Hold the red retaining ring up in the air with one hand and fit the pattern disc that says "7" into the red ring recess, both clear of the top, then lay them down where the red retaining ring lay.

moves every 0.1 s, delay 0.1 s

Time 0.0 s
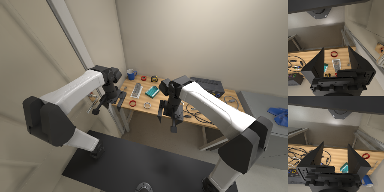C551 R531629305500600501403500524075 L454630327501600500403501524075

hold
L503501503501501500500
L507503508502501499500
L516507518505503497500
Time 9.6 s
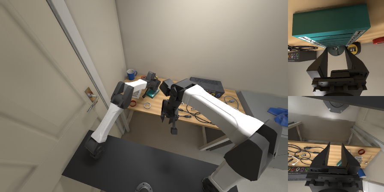C551 R530631310493599514402490519036 L527673416549566557422503563054

R496501522521494511500 L501449501501500497500
R496501522521494511500 L501445495498500495500
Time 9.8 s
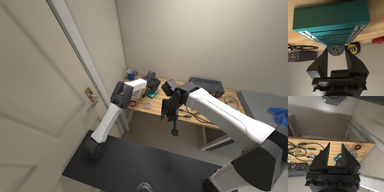C551 R529631314486596525403482514036 L527671415548568556422503563054

R495501522520494511500 L499446486494499494500
R495501522520494511500 L494453477489498492500
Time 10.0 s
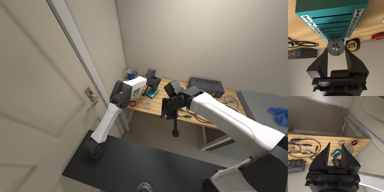C551 R528632317480591536404475508036 L526665414549568555422505563054

R495500522521494511500 L489460472485498490500
R495500521521494511500 L486468468481497489500
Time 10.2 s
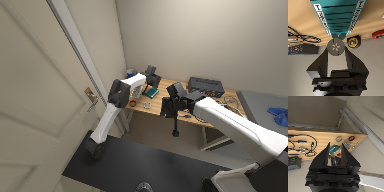C551 R527632321473585545405469502036 L526658410551570551422511562054

R495499521521494511500 L484477464479497489500
R495500521521494511500 L484481461478497489500
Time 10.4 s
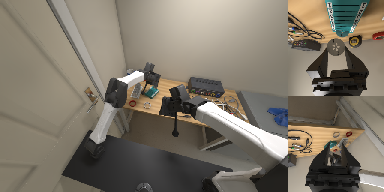C551 R526633325466577554407463495036 L524653406555571545422522559054

R496500520521494511500 L485483459478498490500
R496500519520494510500 L486480460478498489500
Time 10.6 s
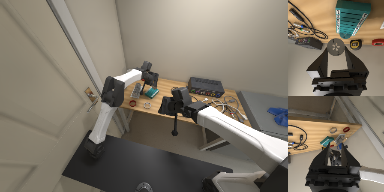C551 R525633329460568562410459487036 L522651400558572537423534554054

R495499519520493510500 L486478460478498489500
R495498519521493511500 L485478460478497489500
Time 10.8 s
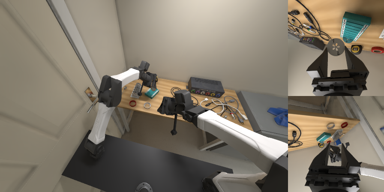C551 R524634332454558567413455479036 L520649393562573528425545548054

R495500520521494511500 L485479460479497489500
R496505519520494510500 L486479460479497489500
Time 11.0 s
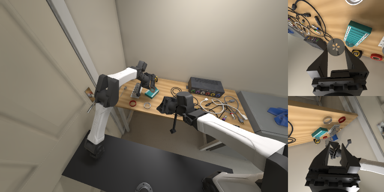C551 R523632336448546572417453470036 L518646387566572520427555541054

R496507519519494509500 L486480461479498489500
R495507518518494509500 L486480462479498490500
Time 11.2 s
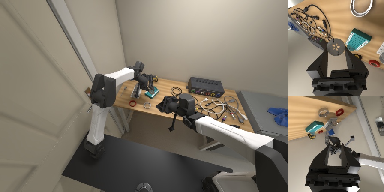C551 R522632339443533576421452461036 L515644380570570513430564533054

R494505517517494509500 L485481463480498490500
R491505516514495508500 L487481467482497491500
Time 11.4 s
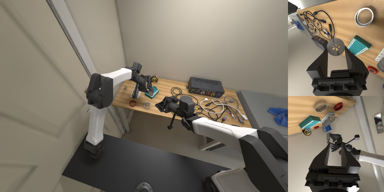C551 R521632343439521577425453454036 L513642374574567505434571524054

R489504515511495507500 L488482472485497492500
R490505512508496505500 L491484479489498494500
